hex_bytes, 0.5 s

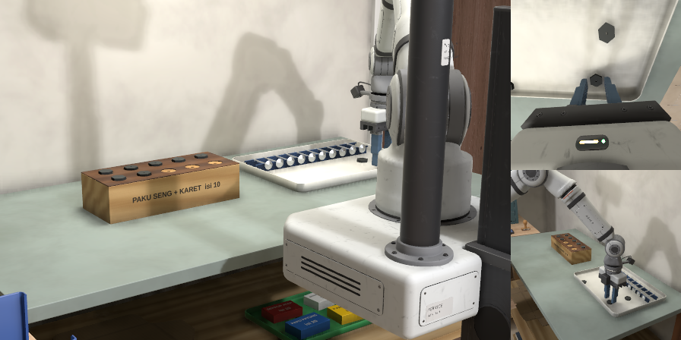R 289 477 1872, 0 100 0, 74 0 68, 31. Base. Camera 506, 0 26 97, 100 0 0

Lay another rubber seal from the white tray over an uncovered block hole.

80880286E800800800D80800800800
